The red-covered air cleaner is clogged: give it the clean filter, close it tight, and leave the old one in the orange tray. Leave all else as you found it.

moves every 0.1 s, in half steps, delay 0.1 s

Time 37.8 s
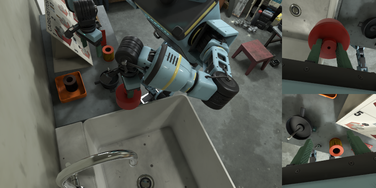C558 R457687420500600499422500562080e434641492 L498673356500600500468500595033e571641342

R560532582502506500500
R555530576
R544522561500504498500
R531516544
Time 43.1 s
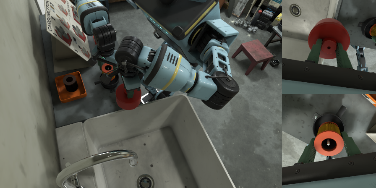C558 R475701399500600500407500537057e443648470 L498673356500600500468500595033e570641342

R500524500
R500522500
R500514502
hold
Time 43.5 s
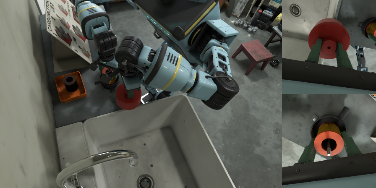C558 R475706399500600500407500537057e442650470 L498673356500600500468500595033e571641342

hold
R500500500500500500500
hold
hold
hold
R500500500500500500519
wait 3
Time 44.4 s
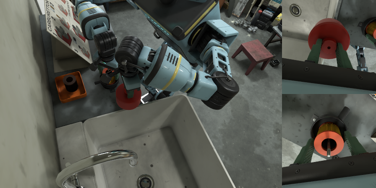C558 R475706399500600500407500537076e442650470 L498673356500600500468500595033e570641342

R500492500
R500476500
R500452502 L496500506
R500424502 L488500525
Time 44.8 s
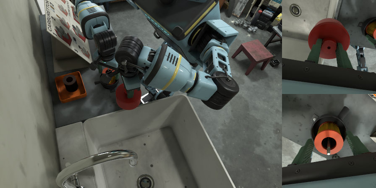C558 R475703399500600500407500537076e443649470 L498673356500600500468500595033e570641342

R499418516 L473500548
R503438552500506500500 L461498571
R506470584502510500500 L452498585
R509492600502512500500e465484575 L448500592e434480532
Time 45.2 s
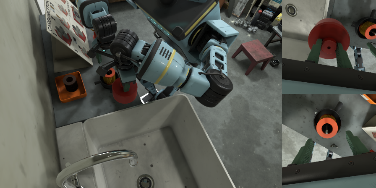C558 R475688404500600500408500538076e442642474 L493673366500600500468500595033e564640344

R511502604500514500500e465488579 L448500592e434478538
R511506605500514500500e467494582 L448498592e433482543
R509506606502514498500e471498582 L450504590e433488545
R509508604502514498500e477498580 L453516583e439496542
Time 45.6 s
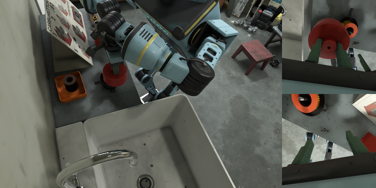C558 R477688428499600499412500548076e433639495 L480673388500600500468500595033e545635354

R508506592502512500500 L462536567e450510531
R507504572502508500500 L478560536e473524510
R505504546502506500500 L495572510e491530493
R503502520 L500558498
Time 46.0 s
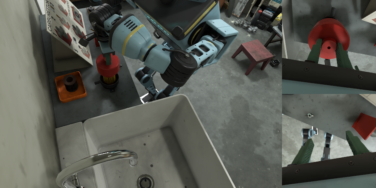C558 R478689445500600500416500554076e431639506 L474680400500600500468500595033e539638358

L502542498
L500532500
L500530500
L500528500
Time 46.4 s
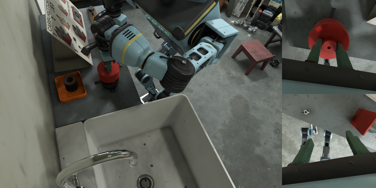C558 R479689447500600500417499555076e431639508 L474692400500600500468500595033e538643356

L502528500
L502526500
L500522500
hold
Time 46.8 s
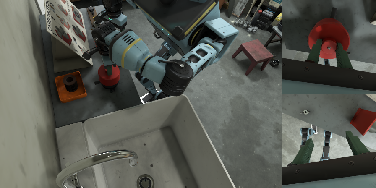C558 R479689447500600500417499555076e431639508 L474697399500600500468500595033e538646355

hold
L500500500
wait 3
L500500500500500500521
hold
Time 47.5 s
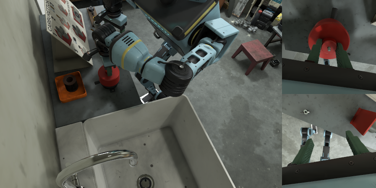C558 R479689447500600500417499555076e431639508 L474698399500600500468500595034e538646355

hold
hold
hold
L500488500
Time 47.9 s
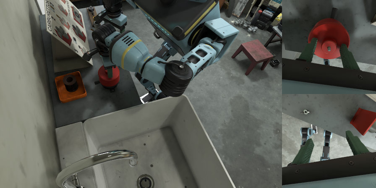C558 R479689447500600500417499555076e431639508 L474698399500600500468500595054e538646355

L500472500
L505450492
L519434479
L537442459
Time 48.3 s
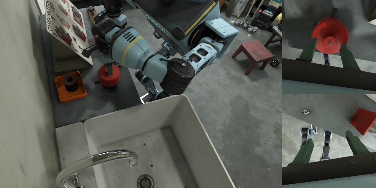C558 R479689447500600500417499555076e431639508 L475688397500600500468500595054e540642355

L554468438e564486464
L563488426
R500500500500500500474 L565492423
R504510494 L567492423
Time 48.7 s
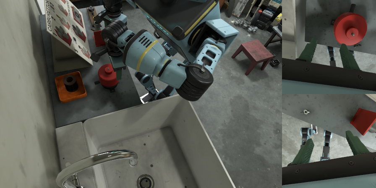C558 R479689447500600500417500555069e431639508 L488683383499600500468500595054e556642346

R509522479500504500500 L567490423
R515540461500506500500 L565490423e580506475
R520556447500508500500 L565492423
R522564438500510500500 L565492425
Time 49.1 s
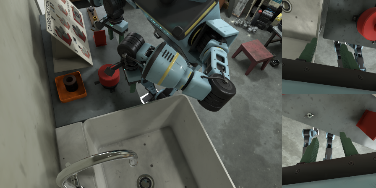C558 R482697440500600500419499559050e431642499 L502681366500600500468500595054e574644340

R524566436500510500500 L565492425
R520556445498508500500e516522439 L554492436
R515542461498506500500e513516457 L539494453
R509524477e507510478 L522496474
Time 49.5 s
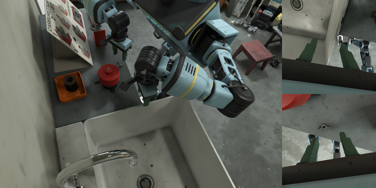C558 R486709428500600501423499563050e434647485 L514680352500600500468500595054e587648338

Re503502492
R500500498
hold
R500500500500500500497 L500500500
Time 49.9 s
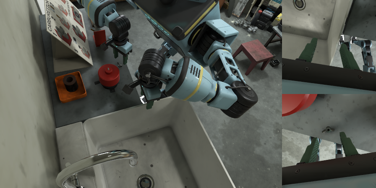C558 R487710427500600500423500564050e435647484 L515679351500600500468500595054e588648338

R498506498500502500497
R494518494
R493528492500504500500
R494536494
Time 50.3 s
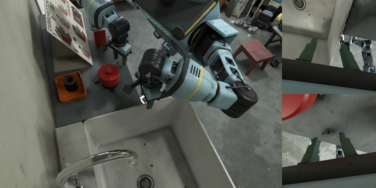C558 R486714426500600500424500565047e434650484 L515679351500600500468500595054e588648338

R498534496
R500528498
R500516500
R500508500
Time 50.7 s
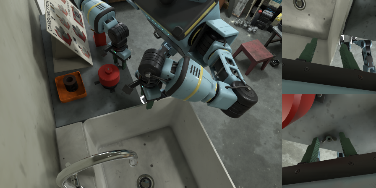C558 R485719426500600500424500565047e434653483 L515679351500600500468500595054e588648338

R500504500
hold
hold
R500500500500500500480
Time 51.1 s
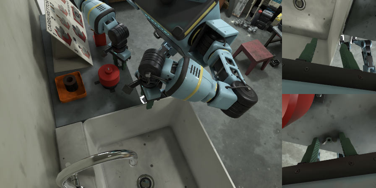C558 R485720426500600500424500565047e434653483 L515679351500600500468500595054e588648338

hold
hold
hold
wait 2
R498480500500500500490
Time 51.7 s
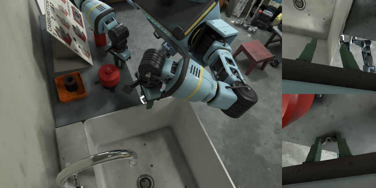C558 R485720426500600500424500565034e434653483 L515679351500600500468500595054e588648338

R498458498
R498434494
R497418492e509452507
R495406488
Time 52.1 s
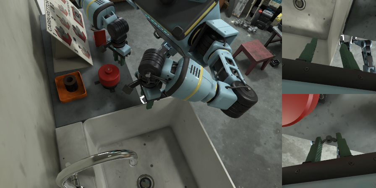C558 R485707425500600500424500566034e435647484 L515679351500600500468500595054e588648338

R493406484
R486418465
R478434445
R471460426
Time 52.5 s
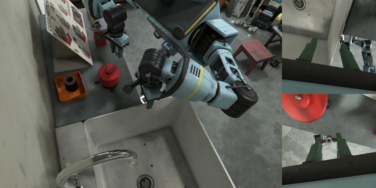C558 R482689418500600500424500565034e439639482 L515679351500600500468500595054e588648338

R466482416e529496452
R469496420e527502456
R474502434498500500500e523508460
R483514459e512512475
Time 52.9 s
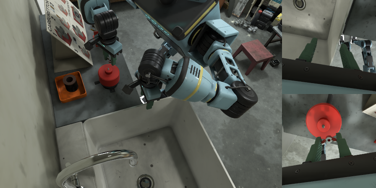C558 R476687401500600501424500565034e445640472 L515679351500600500468500595054e588648338

R493522482
R498516494
hold
hold
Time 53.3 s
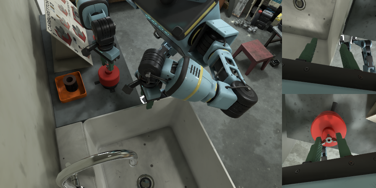C558 R475690399500600500424500565034e445641470 L515679351500600500468500595054e588648338

hold
R500506500
R502514500
R502516500
R502514500
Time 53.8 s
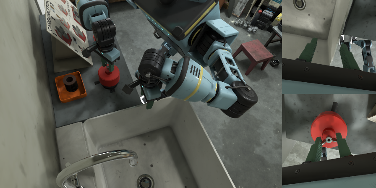C558 R475692399500600500424500565034e445642470 L515679351500600500468500595054e588648338

R500508500
hold
R500504500
hold
R500504500500508500500
R500504500500546500500
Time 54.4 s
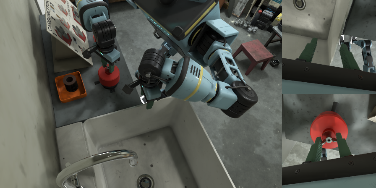C558 R475692399500600500425500566034e445643470 L515679351500600500468500595054e588648338

R500504498500586500500
R500504498500606500500e506482502
R500504498500612500500
R498504498502612500500
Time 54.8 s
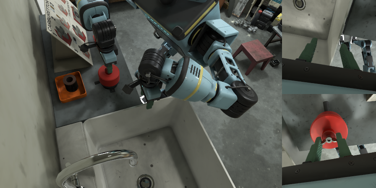C558 R475692399500600500477500597034e446639471 L515679352500600500468500595054e588648338

R498504498502604500500e508478503
R498502498502566500500
R498500498502526500510
R498500498500506500509
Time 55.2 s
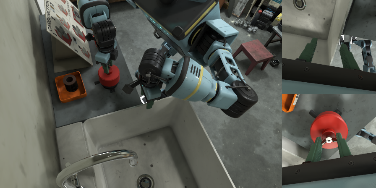C558 R475693399500600500535500594035e447636471 L515679352500600500468500595054e588648338

hold
hold
R498498502
R487496509
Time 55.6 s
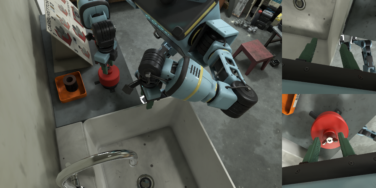C558 R474692399500600500536500593043e447636471 L515679351500600500468500595054e588648338

R473492518
R482492533
R499494544
R513496541500494500500
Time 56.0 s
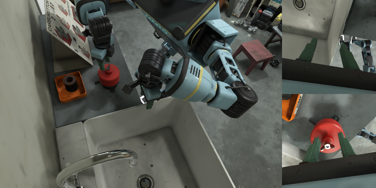C558 R471691405500600499536500593043e443635478 L515679351500600500468500595054e588648338

R518498529502490500500
R527500516502488500500
R534500504500488500500
R536500492500488500500
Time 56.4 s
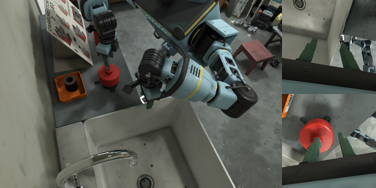C558 R476691409500600500529500596043e442634479 L515679351500600500468500595054e588648338

R535500482500488500500
R522500470500488500500
R504500466500488498500
R484502471500488498500
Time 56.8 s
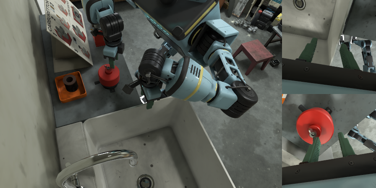C558 R481691404500600500520500598042e446635473 L515679351500600500468500595054e588648338

R472502476500488500500e502504496
R459502489498488500500
R454500501498488500500
R455500515500488500500
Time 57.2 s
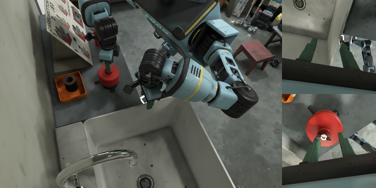C558 R474691402501600500511500599043e445637474 L515679351500600500468500595054e588648338

R468502526500490502500
R488502531500490502500
R504500532500488500500
R520500527500488500500
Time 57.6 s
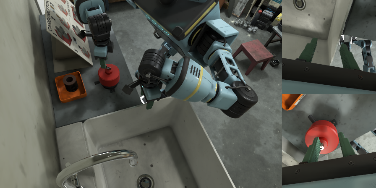C558 R470691407500600500502500600043e441637479 L515679351500600500468500595054e588648338

R531500518500488500500
R538500503502488500500
R540500491502488500500
R531500480500486498500
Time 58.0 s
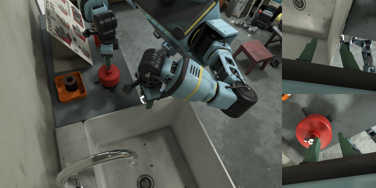C558 R477691409499600500494500600042e442637478 L515679351500600500468500595054e588648338

R514500471500488498500
R496500468500488498500
R482500467500488500500
R466500474500488500500e502504496
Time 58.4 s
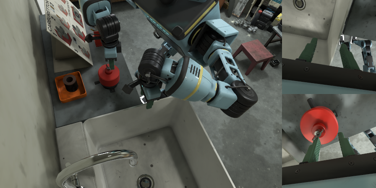C558 R478691403500600500485500599042e444638473 L515679351500600500468500595054e588648338

R455502487498488500500
R454502503498490500500
R461502515500490500500
R478500526500488500500
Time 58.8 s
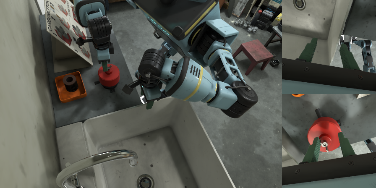C558 R470691402501600500478500597043e443639474 L515679351500600500468500595054e588648338

R494500530500488500500
R510500531500488502500
R524500526500488502500
R535498516500488500500
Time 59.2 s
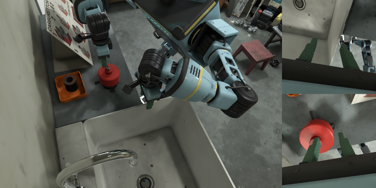C558 R470691408499600499468500595043e440639480 L515679351500600500468500595054e588648338

R540500505502488498500
R535500490502488498500
R522500476500488500500
R506500468500488500500
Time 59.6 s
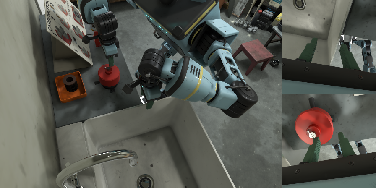C558 R476691407500600500460500592042e442639476 L515679351500600500468500595054e588648338

R494500464500488500500
R476500466498488500500
R460502475498488500500e504500494
R455502487498490500500e496502504
